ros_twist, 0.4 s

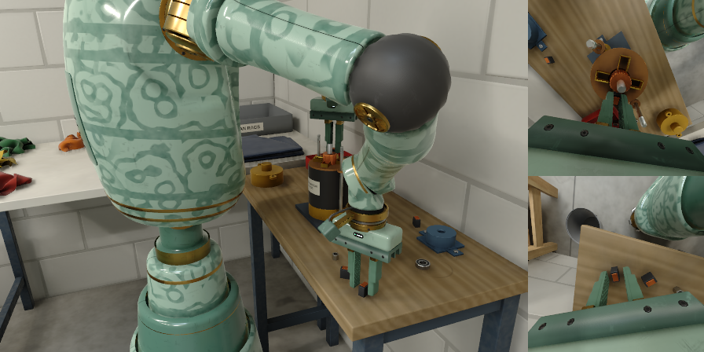R 279 -320 802, 0 -1 -100, -44 90 -1, 27. L 396 15 954, -1 0 -100, -68 73 1, 11. Base. Camera -77 -857 1243, 29 89 -34, 94 -33 -4

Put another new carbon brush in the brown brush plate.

right_twist: {linear: {x: 0.000, y: -0.001, z: 0.001}, angular: {x: 0.00, y: 0.00, z: 0.00}}
right_gripper: {position: 0.000}
left_twist: {linear: {x: 0.000, y: 0.000, z: 0.000}, angular: {x: 0.00, y: 0.00, z: 0.00}}
left_gripper: {position: 0.000}
cmd_vel: {linear: {x: 0.000, y: 0.000}, angular: {z: 0.000}}
